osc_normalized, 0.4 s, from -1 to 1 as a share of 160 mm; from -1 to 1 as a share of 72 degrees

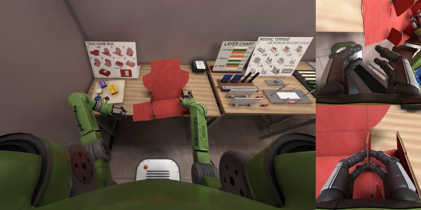R 589 -198 50, 79 11 -61, 13 -99 0, 0, tips 19 -5 146, 18 8 146, -18 4 145, -18 -5 145. L 426 238 84, 4 -67 -74, 5 -74 67, 30, tips 18 23 147, 18 -23 146, -18 -23 146, -18 23 147. Base. Head 0 57. Camera 102 0 720, 54 0 -84, 0 -100 0

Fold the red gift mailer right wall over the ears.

[-0.001, 0.023, 0.002, 0.000, 0.000, 0.000, 1.00, 0.000, 0.000, 0.000, 0.000, 0.000, 0.000, 0.000, 0.000, 0.000, 0.000, 0.000, 0.000, 0.000, 0.025, -0.003, 0.000, 0.000, 0.000, 0.53, 0.000, 0.000, 0.000, 0.000, 0.000, 0.000, 0.000, 0.000, 0.000, 0.000, 0.000, 0.000, 0.000, -0.014, 0.000, 0.000, 0.000]
